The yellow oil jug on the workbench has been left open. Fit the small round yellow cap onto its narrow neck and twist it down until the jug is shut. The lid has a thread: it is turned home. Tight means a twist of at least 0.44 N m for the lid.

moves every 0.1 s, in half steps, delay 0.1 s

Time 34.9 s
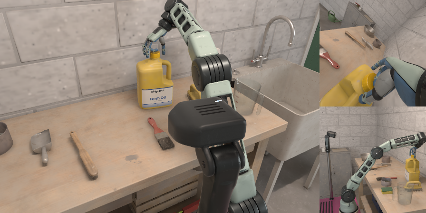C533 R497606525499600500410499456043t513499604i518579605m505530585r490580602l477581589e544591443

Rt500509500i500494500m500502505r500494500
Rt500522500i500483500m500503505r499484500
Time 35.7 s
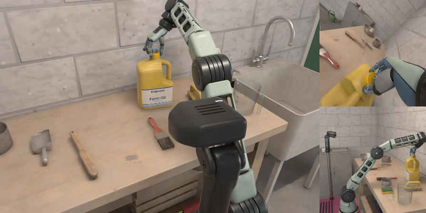C533 R498606525500600500410500456019t513517606i520564606m504532587r487562602l476581590e544591444

Rt494537486i499484496m501497497
Rt495538486m502496497r502485495
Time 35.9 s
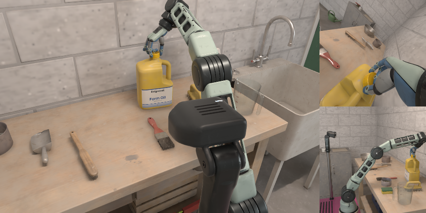C533 R497606525500600500410500456018t510517606i520563606m504531585r487563602l476581590e544591444

hold
Rt505536488m500501502
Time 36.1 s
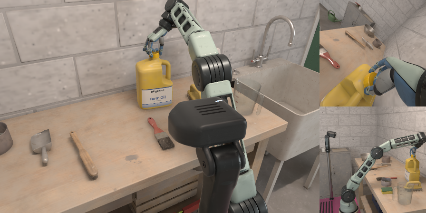C533 R497606525500600500410500456016t508517606i520562606m506528584r486564602l476581590e544591443

Rt507536488r503483495
Rt508536488i498486497
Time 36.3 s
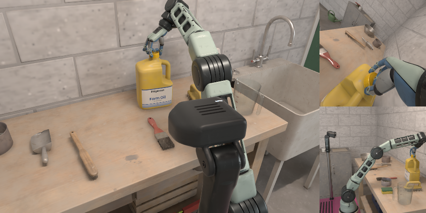C533 R497606525500600500410500456016t510517606i521562606m505529585r486563602l475581590e544591443

R496510497500508500500m499502502
R496516496500518500500t504535488m499503503
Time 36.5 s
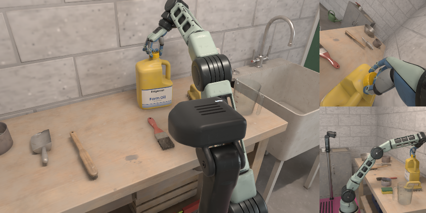C533 R497606525500600500409500458016t513517606i520563606m505530585r486562602l475581590e544591443

R496520496497526499500t502535488m499504504r503485496
R496526496497534499500t503535488m501502502
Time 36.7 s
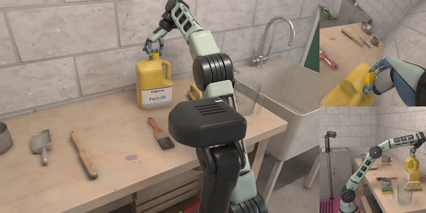C533 R497606525500600500406500467017t513517606i520563606m504529585r486562601l475581590e545589439

R494528496497538499500t502535488m501503504
R494530496497540499500t500535488m501504506
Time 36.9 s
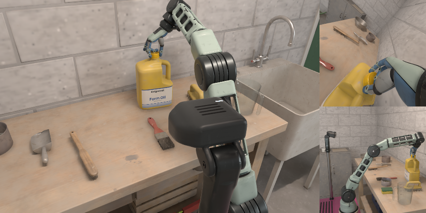C533 R497606525500600501402500481016t513517606i520562606m505529584r486562601l475581590e546586434

R494530496497540499500t499536488m500505508
R494532496497538499500m499506508
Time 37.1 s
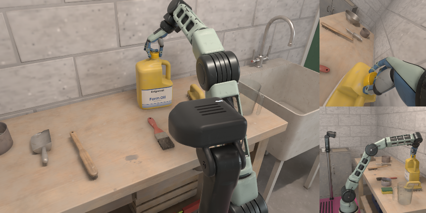C533 R496607525500600501400500496016t512517606i520562606m506529584r486562601l475581590e547583430

R492534497497540499500t499536487m499507508
R492534497497540499500
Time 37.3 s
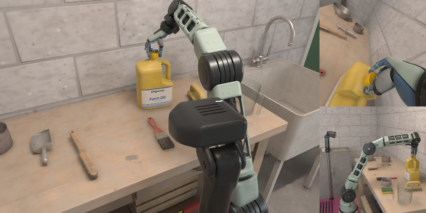C533 R496607525500600501401500510016t511517606i520562606m505529585r486563601l475581590e547581425

R492534497496538500500
R491534500496538500500
